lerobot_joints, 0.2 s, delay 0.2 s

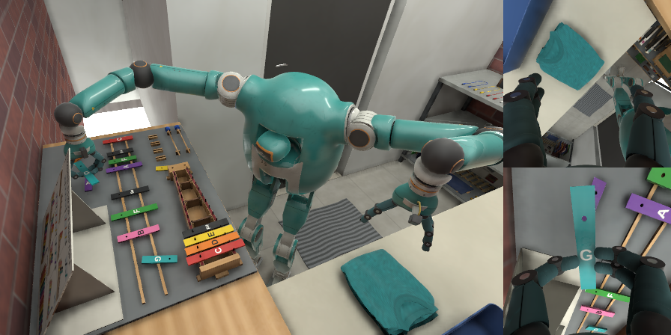R joints 71 89 -58 76 -86 85 22, 491 -544 928, 2 -4 -100, -96 29 -3, 19, tips 0 -19 130, 12 17 131, -12 17 131. L joints 14 107 23 115 -66 101 -55, 340 402 1080, 0 0 -100, 0 -100 0, 126, tips 0 75 145, 12 -74 147, -12 -74 147. Torso joints 453. Base. Camera 929 256 1646, -70 -31 -65, -46 89 8
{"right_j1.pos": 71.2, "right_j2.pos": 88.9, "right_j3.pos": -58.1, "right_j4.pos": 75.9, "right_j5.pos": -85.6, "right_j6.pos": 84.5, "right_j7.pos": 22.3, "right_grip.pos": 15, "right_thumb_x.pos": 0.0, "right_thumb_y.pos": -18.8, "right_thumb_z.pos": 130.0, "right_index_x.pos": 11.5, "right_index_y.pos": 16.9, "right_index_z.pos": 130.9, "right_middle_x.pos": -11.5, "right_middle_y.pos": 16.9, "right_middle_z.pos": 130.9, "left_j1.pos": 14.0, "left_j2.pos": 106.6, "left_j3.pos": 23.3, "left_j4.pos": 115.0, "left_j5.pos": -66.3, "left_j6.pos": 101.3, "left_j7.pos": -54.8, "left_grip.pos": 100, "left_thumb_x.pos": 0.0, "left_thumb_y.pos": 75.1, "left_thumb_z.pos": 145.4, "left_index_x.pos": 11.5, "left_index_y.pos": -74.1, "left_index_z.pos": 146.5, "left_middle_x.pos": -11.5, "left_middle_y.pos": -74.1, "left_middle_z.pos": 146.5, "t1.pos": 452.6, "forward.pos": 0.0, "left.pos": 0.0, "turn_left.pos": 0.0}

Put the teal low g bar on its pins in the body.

{"right_j1.pos": 68.6, "right_j2.pos": 93.7, "right_j3.pos": -56.1, "right_j4.pos": 98.9, "right_j5.pos": -84.7, "right_j6.pos": 82.2, "right_j7.pos": 25.2, "right_grip.pos": 3, "right_thumb_x.pos": 0.0, "right_thumb_y.pos": -9.8, "right_thumb_z.pos": 124.9, "right_index_x.pos": 11.5, "right_index_y.pos": 8.9, "right_index_z.pos": 126.9, "right_middle_x.pos": -11.5, "right_middle_y.pos": 9.9, "right_middle_z.pos": 127.9, "left_j1.pos": 14.0, "left_j2.pos": 106.6, "left_j3.pos": 23.3, "left_j4.pos": 115.0, "left_j5.pos": -66.3, "left_j6.pos": 101.2, "left_j7.pos": -54.8, "left_grip.pos": 100, "left_thumb_x.pos": 0.0, "left_thumb_y.pos": 75.2, "left_thumb_z.pos": 145.4, "left_index_x.pos": 11.5, "left_index_y.pos": -74.1, "left_index_z.pos": 146.5, "left_middle_x.pos": -11.5, "left_middle_y.pos": -74.1, "left_middle_z.pos": 146.5, "t1.pos": 452.6, "forward.pos": 0.0, "left.pos": 0.0, "turn_left.pos": 0.0}
